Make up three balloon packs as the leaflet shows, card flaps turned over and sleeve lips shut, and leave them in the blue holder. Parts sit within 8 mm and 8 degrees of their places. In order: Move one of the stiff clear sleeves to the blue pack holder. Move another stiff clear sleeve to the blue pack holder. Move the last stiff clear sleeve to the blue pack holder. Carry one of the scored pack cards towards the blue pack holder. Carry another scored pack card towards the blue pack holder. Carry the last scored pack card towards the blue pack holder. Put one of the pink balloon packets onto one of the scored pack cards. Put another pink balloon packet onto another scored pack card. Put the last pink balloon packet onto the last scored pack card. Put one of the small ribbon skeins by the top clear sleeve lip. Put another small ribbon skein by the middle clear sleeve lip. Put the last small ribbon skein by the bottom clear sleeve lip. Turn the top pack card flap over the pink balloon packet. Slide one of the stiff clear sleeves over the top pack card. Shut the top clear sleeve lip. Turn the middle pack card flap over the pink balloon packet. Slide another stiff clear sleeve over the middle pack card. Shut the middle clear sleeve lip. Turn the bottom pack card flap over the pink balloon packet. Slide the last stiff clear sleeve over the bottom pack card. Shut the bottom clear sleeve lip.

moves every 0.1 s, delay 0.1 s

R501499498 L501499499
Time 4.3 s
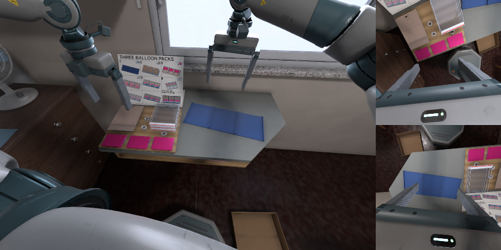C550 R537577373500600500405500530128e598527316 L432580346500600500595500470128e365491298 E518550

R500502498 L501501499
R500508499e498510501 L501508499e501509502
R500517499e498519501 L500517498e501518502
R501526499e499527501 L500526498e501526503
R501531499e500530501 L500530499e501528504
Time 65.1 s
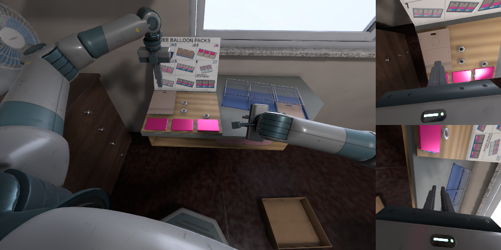C550 R560617361511570571510429569016e631577292 L465599402500600500600500496000e398547351 E518550

R431499511500497500500
R430499511500497500500e441496545
R430498511500497500500e441483544
R431497511500497500500e442470542 L500504499
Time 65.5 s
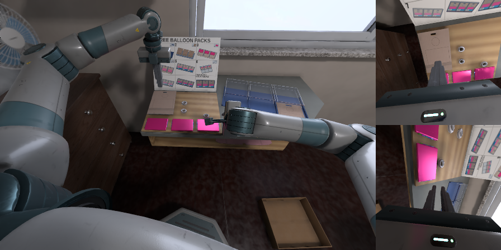C550 R536617365508570571508429570016e612577307 L465599402500600500600500496000e398547351 E518550

R432498511500497500500e440476536 L498514498
R432498511500497500500e438474532 L497529498
R431498511500497501500e438477527 L495542499
R431497511500497501500e437482522 L495550499
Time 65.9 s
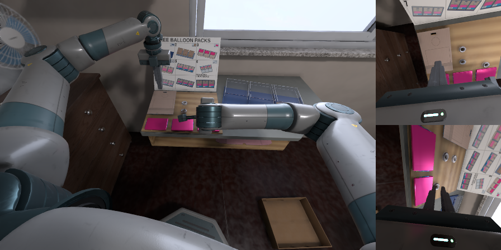C550 R516617369507570571506429570016e596570316 L464603401500600500600500496000e397549351 E518550

R431498511500497501500 L496553499
R435502512500497501500 L498547499
R440509513500497501500 L500538498
R454515514 L500526499
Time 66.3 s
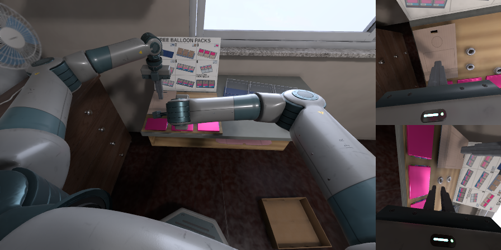C550 R493617373504570571504429570016e575566323 L463621402500600500600500496000e396557349 E518550

R472520513 L501518499
R488518510500499500500 L501511499
hold
R500505502 L501504499
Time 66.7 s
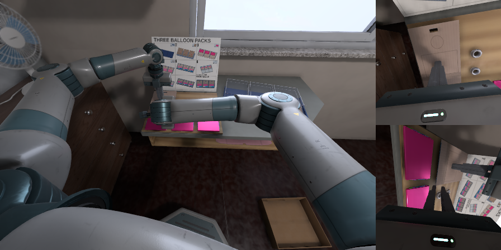C550 R481624378503571571503429571016e563570324 L463628402500600500600500496000e396560349 E518550

hold
hold
R501499500
hold
hold
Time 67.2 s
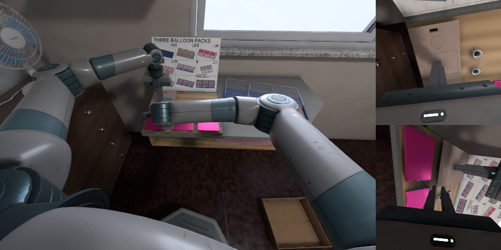C550 R481625379503571571503429571016e563570324 L463628402500600500600500496000e396560350 E518550

hold
hold
R502499500
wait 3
R502504502
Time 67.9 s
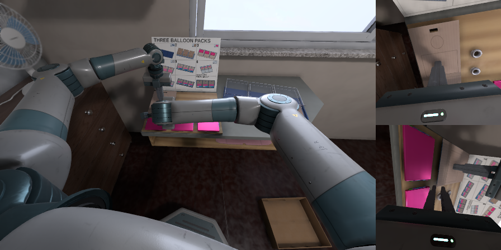C550 R481624379503571571503429571016e564570324 L463628402500600500600500496000e396560350 E518550

R503508504501499500500
R503510504
R503507504
R501504504
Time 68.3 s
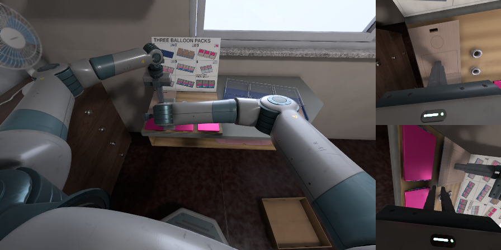C550 R482627380502570571502429570016e564571324 L463628402500600500600500496000e396560350 E518550

R501502504
R501500504
R501498503
R501493502
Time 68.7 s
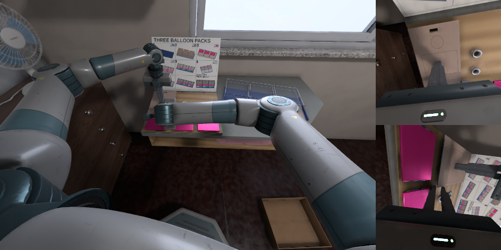C550 R482628382502570571502429570016e564571323 L463628402500600500600500496000e396560350 E518550

R500487502
R499482505
R498479510
R496485518500500501500
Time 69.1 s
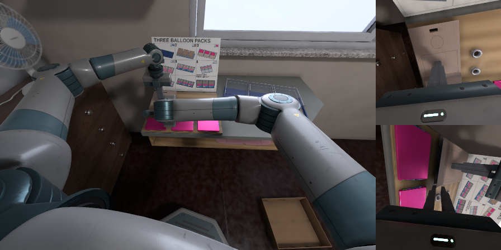C550 R482623383502570571502429570017e564568324 L463628402500600500600500496000e396560350 E518550

R494494521
R493503513
R492506501
R494506495
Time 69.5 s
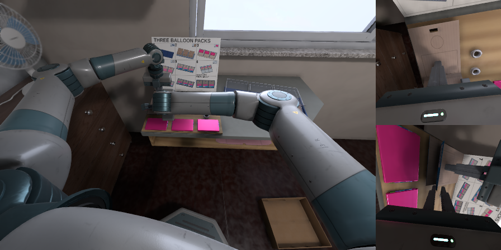C550 R480622388502571570502429571017e562567324 L463628402500600500600500496000e396560350 E518550

hold
hold
hold
hold
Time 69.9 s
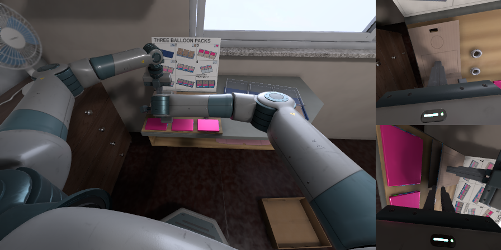C550 R479623387502570571502429570017e561568324 L463628402500600500600500496000e396560350 E518550

R501499499500500500484
hold
R501499500
hold
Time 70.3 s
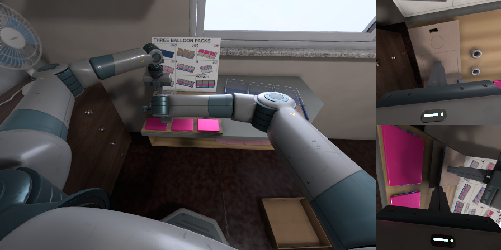C550 R479624387502571571502429571000e561569324 L463628402500600500600500496000e396560349 E518550

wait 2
R501480502 L501486498
R501462504 L501468499
R501446509 L501451499
R503443511 L501444498e504474504
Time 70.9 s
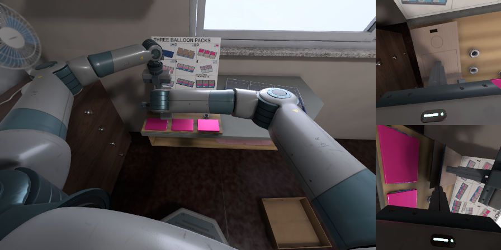C551 R479615388502571571502429571000e561563324 L463620402500600500600500496000e396557349 E518550

R510446506 L502445498e505474504
R520452498 L502450499e505476504
R537464490501501500500 L502460499
R551475486 L501470499
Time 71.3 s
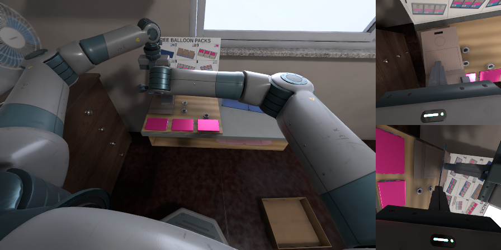C550 R484599389502571571502429570000e567553325 L463604402501600500600499496000e397549350 E518550

R562487485500502500500 L500482499
R567494484500502500500
R568499484500503500500
R569501484
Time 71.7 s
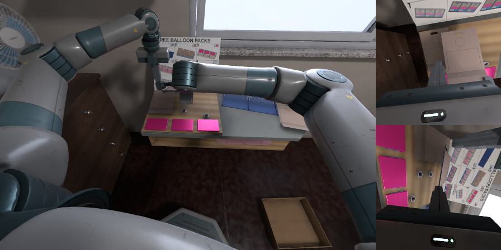C550 R502595385503570571504429570000e581551323 L463599402500600500600500496000e397547350 E518550

R569501484500503500500
R570502484
R569501484500503499500
R569501484 L501499499500499500500
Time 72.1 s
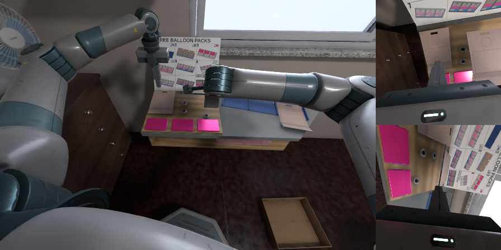C550 R528596379505570572506428569000e608552313 L463599402500600500600500496000e396547350 E518550

R569501484500502500500
R569501484500502500500
R570500484500503500500
R569500484
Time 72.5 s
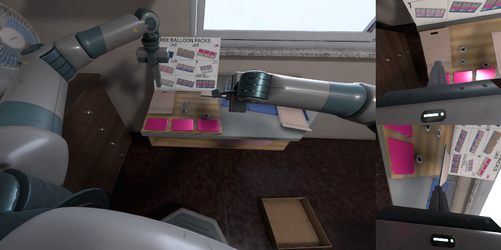C550 R548596375506569572507428569000e623553304 L463600402501600500600499497000e396547350 E518550

R569500484500503500500
R568501484
R569501484500502500500
R569501484500502500500
